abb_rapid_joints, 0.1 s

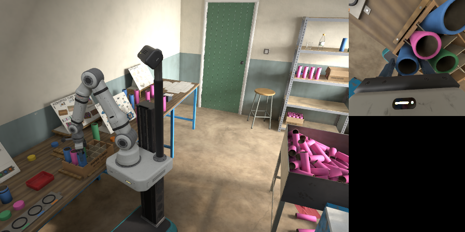R joints 65 19 140 0 21 -32, 199 -306 153, 0 -1 -100, -54 -84 1, 66. Torso joints 590. Base. Camera 837 917 1057, -73 -53 -43, -59 81 1
MoveAbsJ [65.5,18.7,139.9,-0.2,20.9,-32.5], vmax, fine, tool0;
g_MoveTo 66.1;
Set_torso [590.2];
Set_base [0.0,0.0,0.0];

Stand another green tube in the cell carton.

MoveAbsJ [65.6,14.9,139.3,-0.1,25.3,-32.6], vmax, fine, tool0;
